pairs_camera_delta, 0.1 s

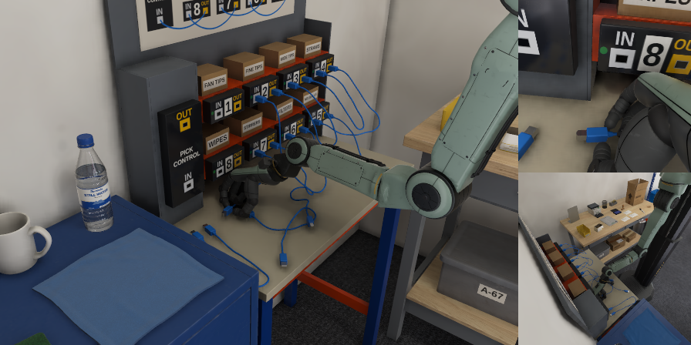R -75 105 1290, -41 90 15, -61 -39 68, 11, tips 23 35 128, 23 78 130, 8 53 90, -14 48 79. Base. Camera 714, 2 -88 -48

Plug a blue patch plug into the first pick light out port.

position x=+0 y=+3 z=+0 rotation rx=-0.5 ry=-0.1 rz=+0.0 grip=+1 thumb thumb_x=-1 thumb_y=-1 thumb_z=+1 index index_x=+0 index_y=+0 index_z=+0 middle middle_x=+0 middle_y=+0 middle_z=+0 ring ring_x=+0 ring_y=+0 ring_z=+0 | base forward=+0 left=+0 turn_left=+0.0
